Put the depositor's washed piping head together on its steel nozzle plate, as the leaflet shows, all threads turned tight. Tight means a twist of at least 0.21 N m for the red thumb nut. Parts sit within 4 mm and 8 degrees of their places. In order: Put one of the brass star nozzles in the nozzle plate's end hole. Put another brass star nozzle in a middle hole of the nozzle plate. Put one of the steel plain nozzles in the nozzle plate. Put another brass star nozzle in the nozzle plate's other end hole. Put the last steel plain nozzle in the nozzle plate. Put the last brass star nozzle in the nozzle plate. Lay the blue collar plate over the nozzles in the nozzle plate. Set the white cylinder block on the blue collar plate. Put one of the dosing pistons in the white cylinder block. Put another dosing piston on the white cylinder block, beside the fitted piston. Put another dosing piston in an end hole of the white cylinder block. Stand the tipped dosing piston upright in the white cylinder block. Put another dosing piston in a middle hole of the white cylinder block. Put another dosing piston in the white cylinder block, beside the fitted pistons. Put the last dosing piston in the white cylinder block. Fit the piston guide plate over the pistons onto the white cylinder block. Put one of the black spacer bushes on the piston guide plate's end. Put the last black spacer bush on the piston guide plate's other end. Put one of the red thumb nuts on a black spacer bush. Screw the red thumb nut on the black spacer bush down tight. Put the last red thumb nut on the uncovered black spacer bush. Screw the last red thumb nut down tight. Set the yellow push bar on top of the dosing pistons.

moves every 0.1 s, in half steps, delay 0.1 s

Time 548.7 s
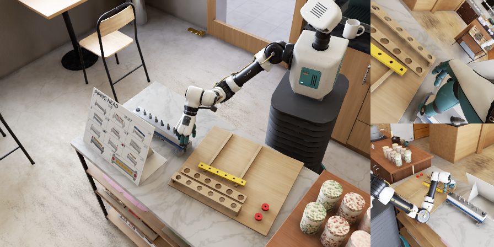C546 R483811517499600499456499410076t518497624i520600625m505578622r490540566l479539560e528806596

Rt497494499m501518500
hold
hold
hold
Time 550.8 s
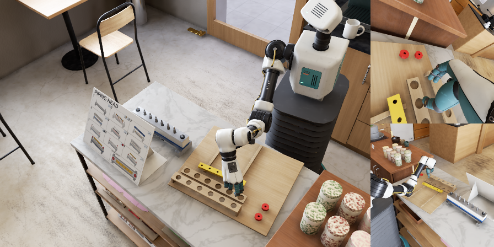C546 R532817457500600501524501403041t515519624i524575626m506576625r490540566l478539559e568801537

R572514417498472499500
R567514422498474499500
R557520434498478499500
R541526453497484501500
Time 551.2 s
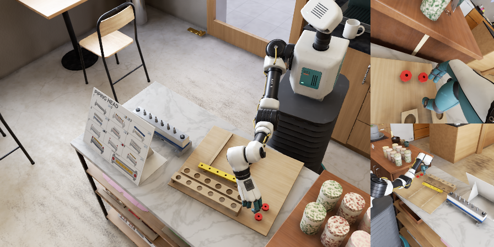C546 R547821439500600501543500410043t515518624i524576625m506576625r490540566l478539560e572788527

R524520474
R509508491498498499500
hold
R501496503
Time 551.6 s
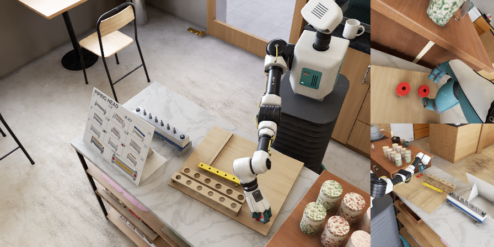C546 R553825432500600500550500413043t515518624i524576625m506576625r490540566l478539560e572779523

R503498504
R503512504
R500528504
R500530504499502502500
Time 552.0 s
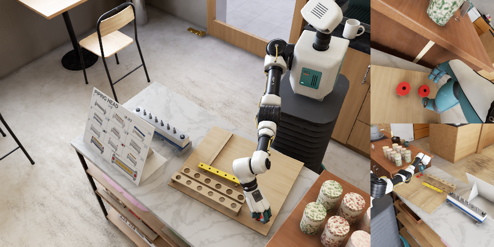C546 R552826433500600500550499413043t515518624i524576625m506576625r490540566l478539560e572780524

R501522503t500504500i500496500m500497500
R504514502t500505500i500495500m500495500
R504506502i500495500
R504502502t500504500i500495500m500495500
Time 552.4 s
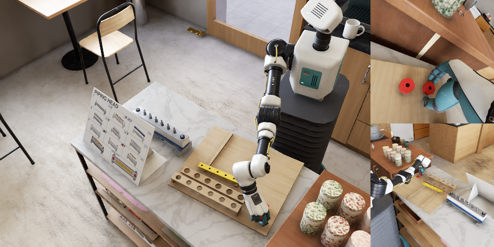C546 R552832433500600499549500413038t515520624i524573625m506574625r490540566l478539560e572782524

Rt500504500i500495500m500495500
Ri500495500m500495500
Rt500504500i500495500m500495500
Rt500504500i500495500m500495500
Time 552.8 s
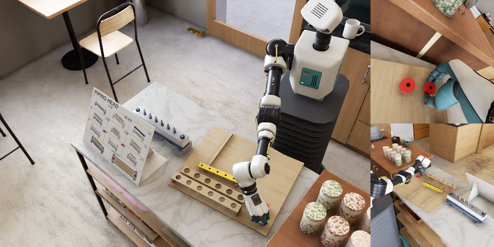C546 R552833433500600499549499413028t515524624i524567625m506568625r490540566l478539560e572782524

Rt500499500i499500500m500495500
Rt500504499i499498499m500499499
R501496503t501509498i499496499m500498499r500500498l501500498
R501490503t501511498i500496499m500499499r500500497
